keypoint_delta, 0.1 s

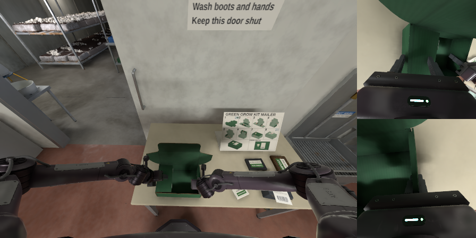R 125 791 242, 1 92 38, 100 0 -3, 9. L -102 733 249, 38 89 25, 92 -38 -2, 61. Base. Head 0 45. Camera 818, 0 71 71, 100 0 0

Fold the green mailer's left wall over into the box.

R499498500504500500486501500 L516506499476517501479498501 B500500500 E500500
